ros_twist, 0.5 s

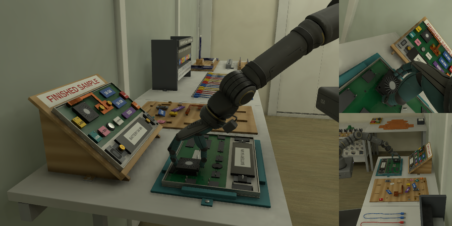R 616 251 799, 0 1 -100, 98 -17 0, 51, tips 13 7 104, 18 70 105, 4 71 105. Base. Camera 622 885 1124, 6 -95 -30, -100 -6 -1

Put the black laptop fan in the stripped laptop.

twist: {linear: {x: 0.000, y: -0.001, z: -0.017}, angular: {x: 0.01, y: 0.00, z: -0.02}}
gripper: {position: 0.036}
thumb: {thumb_x: 0.000, thumb_y: 0.000, thumb_z: 0.000}
index: {index_x: 0.000, index_y: 0.000, index_z: 0.000}
middle: {middle_x: 0.000, middle_y: 0.000, middle_z: 0.000}
cmd_vel: {linear: {x: 0.000, y: 0.000}, angular: {z: 0.000}}
